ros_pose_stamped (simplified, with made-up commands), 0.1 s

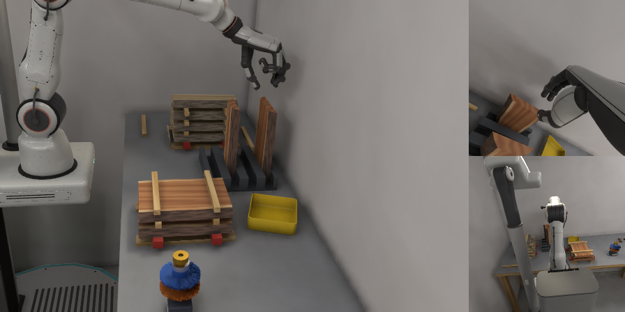R 722 -22 332, 23 0 -97, 97 -2 23, 36, tips 21 38 177, 33 95 178, 9 95 178, -14 57 94, -31 56 84. Base. Camera 315 -1337 741, 22 87 -44, 98 -21 8
pose: {position: {x: 0.7220, y: -0.0219, z: 0.3321}, orientation: {x: 0.708, y: 0.697, z: 0.082, w: 0.078}}
gripper: {position: 0.0358}
thumb: {thumb_x: 0.0209, thumb_y: 0.0378, thumb_z: 0.1767}
index: {index_x: 0.0334, index_y: 0.0948, index_z: 0.1783}
middle: {middle_x: 0.0090, middle_y: 0.0950, middle_z: 0.1778}
ring: {ring_x: -0.0139, ring_y: 0.0566, ring_z: 0.0942}
little: {little_x: -0.0306, little_y: 0.0558, little_z: 0.0845}
base: {forward: 0.0000, left: 0.0000, turn_left: 0.000}

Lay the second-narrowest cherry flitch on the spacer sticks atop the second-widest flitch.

pose: {position: {x: 0.7271, y: -0.0125, z: 0.3313}, orientation: {x: 0.708, y: 0.697, z: 0.081, w: 0.078}}
thumb: {thumb_x: 0.0210, thumb_y: 0.0376, thumb_z: 0.1767}
index: {index_x: 0.0334, index_y: 0.0949, index_z: 0.1782}
ring: {ring_x: -0.0140, ring_y: 0.0569, ring_z: 0.0935}
little: {little_x: -0.0299, little_y: 0.0559, little_z: 0.0841}
base: {forward: -0.0001, left: -0.0002, turn_left: 0.000}
